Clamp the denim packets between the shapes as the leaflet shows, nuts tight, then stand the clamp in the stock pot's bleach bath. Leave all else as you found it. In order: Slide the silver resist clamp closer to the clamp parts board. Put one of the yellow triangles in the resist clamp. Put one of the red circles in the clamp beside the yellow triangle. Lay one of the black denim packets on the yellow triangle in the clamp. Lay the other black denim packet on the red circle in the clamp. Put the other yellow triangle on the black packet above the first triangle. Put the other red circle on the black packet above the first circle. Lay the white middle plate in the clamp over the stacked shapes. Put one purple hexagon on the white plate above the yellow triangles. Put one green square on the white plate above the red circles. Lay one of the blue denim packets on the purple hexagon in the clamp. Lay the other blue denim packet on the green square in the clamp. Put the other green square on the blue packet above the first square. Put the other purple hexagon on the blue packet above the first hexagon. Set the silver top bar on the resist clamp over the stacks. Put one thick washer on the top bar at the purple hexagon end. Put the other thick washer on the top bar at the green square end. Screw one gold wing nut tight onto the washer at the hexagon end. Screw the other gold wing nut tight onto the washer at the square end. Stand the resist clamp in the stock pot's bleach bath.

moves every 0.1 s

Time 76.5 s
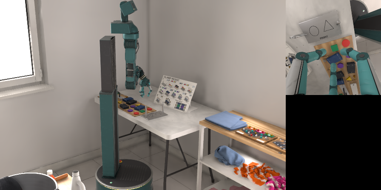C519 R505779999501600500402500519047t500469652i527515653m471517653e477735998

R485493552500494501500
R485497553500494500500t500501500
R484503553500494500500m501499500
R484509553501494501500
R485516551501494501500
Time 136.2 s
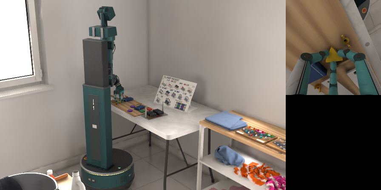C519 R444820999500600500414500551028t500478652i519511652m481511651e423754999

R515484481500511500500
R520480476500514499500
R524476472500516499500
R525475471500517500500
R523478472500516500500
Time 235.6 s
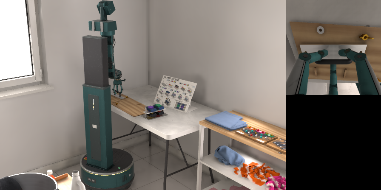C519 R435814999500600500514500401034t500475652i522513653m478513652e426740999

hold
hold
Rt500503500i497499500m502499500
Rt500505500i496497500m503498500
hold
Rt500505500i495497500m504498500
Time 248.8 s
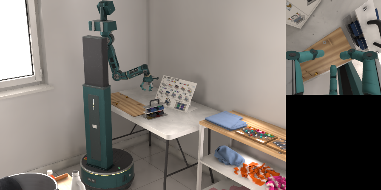C519 R513780999499600500457500410042t500467640i523514637m476514637e443739999

R496529511501482500500t500508497
R496529510501482500500t500503500m501499499
R496529510500481500500t500497502i494497497m506497497
R496529510500481499500t500494501i499500500m500500499
R496529511500482500500t500501499m499500501
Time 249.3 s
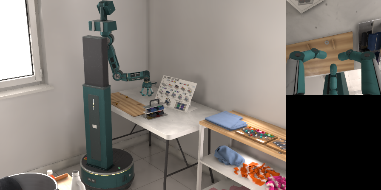C519 R511795999500600500491500400032t500471638i519511635m481511635e444739999

R496530511500482500500t500505498
R496530510500481500500
R496528510501481500500
R497526509501483500500
R497522508500486500500
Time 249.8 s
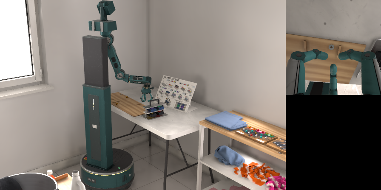C519 R509811999499600500525501403032t500475636i521512636m479512637e450737999

R498515506500490499500
R498509504500494500500
hold
hold
hold
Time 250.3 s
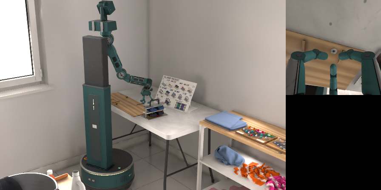C519 R508816999499600500535500406032t500475636i521512636m479512637e453736999

R500505500
R501512500500500499500
R501517500
R501520500
R501518500
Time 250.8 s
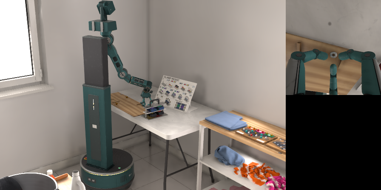C519 R509823999500600500535500406032t500475636i521512636m479512637e456735999

R501513500
R501506501
hold
R499500500
hold
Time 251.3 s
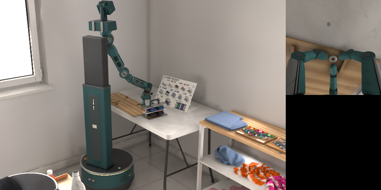C519 R509826999500600500535500406032t500475636i521512636m479512636e459734999

Rt500503500i498499500m502499500
Rt500505500i496498500m504498500
hold
Rt500504500i496498500m504498500
Rt500503500i496498500m504498500
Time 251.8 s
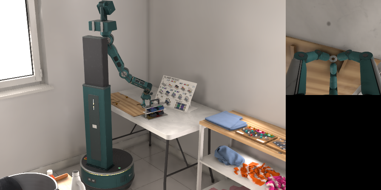C519 R509826999500600500535500406023t500480636i517510636m483510636e459734999

Rt500503500i496498500m504498500
Rt500504500i496498500m504498500
R500501500t500504500i496498500m504498500
Rt500499500i499500500m501500500
Rt500501498i497498497m504498497
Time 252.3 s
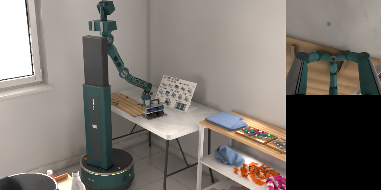C519 R509826999500600500535500406016t500483637i514508637m486508637e459734999

Rt500502497i495497496m505497496
hold
Rt500502499m504498497
hold
hold
R500493497500503500500
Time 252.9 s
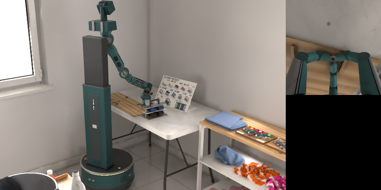C519 R509826999500600500534500406016t500483636i514508636m486508636e459734999

R500484493500505500500
R500474487500507500500
R499466483500509500500
R499459480500511500500
R500455479500513500500
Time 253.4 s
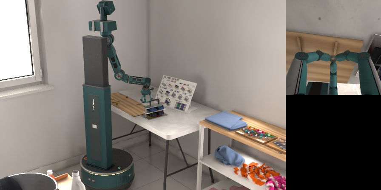C519 R509808999501600500519500402016t500483636i514508636m486508636e448738999

R501454478500513500500
R500455477500513501500
R500460474500513501500
R500467469499513501500
R500476463499513500500
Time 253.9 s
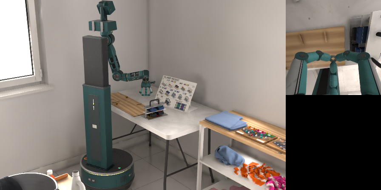C519 R509787999500600500494500400016t500483636i514508636m486508636e445739999

R500485457500513500500
R500494453500513500500
R500500450499513501500
R500505449499513501500
R500507450499512500500
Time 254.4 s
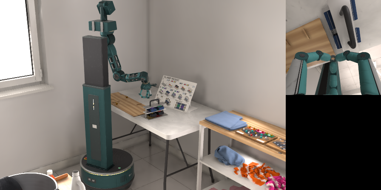C519 R509786999500600500470500405016t500483636i514508636m486508636e447737999

R500508455500511500500
R500508461500510500500
R500507471499508500500
R500505480499505500500
R500502490499502500500
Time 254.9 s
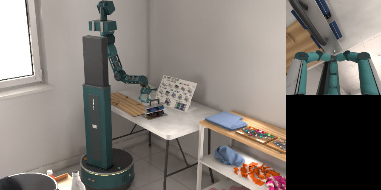C519 R509790999500600501457500410016t500483636i514508636m486508636e451734999

hold
hold
hold
R499508501
R499515501
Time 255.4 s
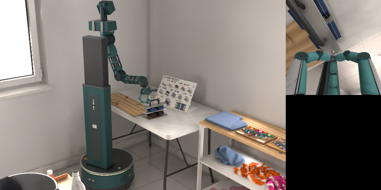C519 R509792999500600500457500410016t500483636i514508636m486508636e451734999

R499517501
R500516501
R500512501
R500507501
R500503500
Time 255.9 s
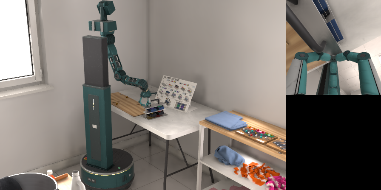C519 R509798999500600500457500410016t500483636i514508636m486508636e451734999

hold
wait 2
Rt500501500i498498499m502498499
Rt500499500i499500500m501500500
Ri501501500m499501500
Rt500498500i502501500m498501500
